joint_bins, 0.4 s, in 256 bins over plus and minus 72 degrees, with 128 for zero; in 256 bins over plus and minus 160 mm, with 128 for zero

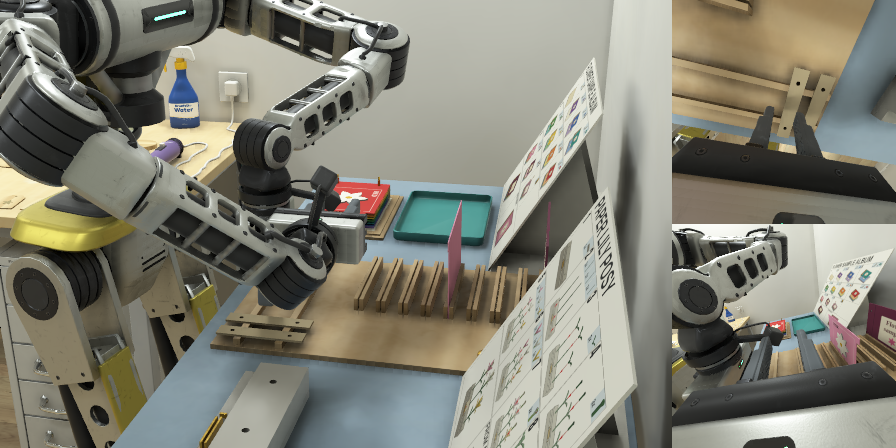R joints 83 45 -123 90 19 62 -135, 391 -63 185, -20 98 0, 98 20 0, 35. L joints 76 0 -106 100 -107 78 -65, 292 -70 51, 0 1 -100, 21 -98 -1, 29. Torso joints 460. Base. Camera 853 -1041 585, -40 84 -36, 91 42 -1

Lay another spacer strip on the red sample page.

128 128 128 128 128 128 128 82 127 125 128 125 128 128 127 66 128 128 128 128
